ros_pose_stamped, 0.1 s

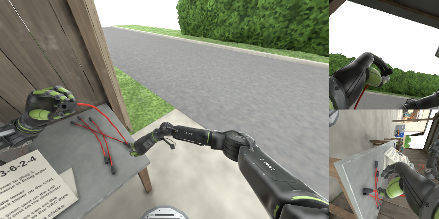R 428 161 106, 38 66 -65, -86 51 1, 34, tips 15 23 124, 24 71 125, 6 71 125, -10 40 66, -21 39 60. L 338 266 487, -8 -100 2, -51 2 -86, 14, tips 14 -32 124, 24 -61 125, 7 -61 124, -10 -43 56, -22 -42 51. Base. Head 0 41. Camera 106 3 676, 75 0 -66, 0 -100 0
right_pose: {position: {x: 0.4275, y: 0.1611, z: 0.1060}, orientation: {x: -0.449, y: 0.789, z: 0.213, w: 0.361}}
right_gripper: {position: 0.0335}
right_thumb: {thumb_x: 0.0153, thumb_y: 0.0226, thumb_z: 0.1243}
right_index: {index_x: 0.0239, index_y: 0.0712, index_z: 0.1250}
right_middle: {middle_x: 0.0061, middle_y: 0.0710, middle_z: 0.1254}
right_ring: {ring_x: -0.0097, ring_y: 0.0403, ring_z: 0.0657}
right_little: {little_x: -0.0213, little_y: 0.0391, little_z: 0.0597}
left_pose: {position: {x: 0.3381, y: 0.2657, z: 0.4870}, orientation: {x: 0.156, y: -0.682, z: 0.681, w: 0.214}}
left_gripper: {position: 0.0142}
left_thumb: {thumb_x: 0.0142, thumb_y: -0.0316, thumb_z: 0.1243}
left_index: {index_x: 0.0239, index_y: -0.0606, index_z: 0.1250}
left_middle: {middle_x: 0.0065, middle_y: -0.0609, middle_z: 0.1244}
left_ring: {ring_x: -0.0103, ring_y: -0.0429, ring_z: 0.0557}
left_little: {little_x: -0.0217, little_y: -0.0417, little_z: 0.0510}
base: {forward: 0.0000, left: 0.0000, turn_left: 0.000}
head: {pan: 0.000, tilt: 0.720}

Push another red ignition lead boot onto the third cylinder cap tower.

right_pose: {position: {x: 0.4275, y: 0.1611, z: 0.1061}, orientation: {x: -0.449, y: 0.789, z: 0.213, w: 0.361}}
right_gripper: {position: 0.0338}
right_thumb: {thumb_x: 0.0154, thumb_y: 0.0226, thumb_z: 0.1243}
right_index: {index_x: 0.0239, index_y: 0.0712, index_z: 0.1249}
right_middle: {middle_x: 0.0061, middle_y: 0.0709, middle_z: 0.1252}
right_ring: {ring_x: -0.0097, ring_y: 0.0404, ring_z: 0.0651}
right_little: {little_x: -0.0205, little_y: 0.0387, little_z: 0.0598}
left_pose: {position: {x: 0.3382, y: 0.2657, z: 0.4871}, orientation: {x: 0.156, y: -0.682, z: 0.681, w: 0.214}}
left_gripper: {position: 0.0000}
left_thumb: {thumb_x: 0.0159, thumb_y: -0.0515, thumb_z: 0.1174}
left_index: {index_x: 0.0223, index_y: -0.0511, index_z: 0.1218}
left_middle: {middle_x: 0.0056, middle_y: -0.0523, middle_z: 0.1211}
left_ring: {ring_x: -0.0105, ring_y: -0.0428, ring_z: 0.0556}
left_little: {little_x: -0.0210, little_y: -0.0408, little_z: 0.0519}
base: {forward: 0.0001, left: -0.0002, turn_left: 0.000}
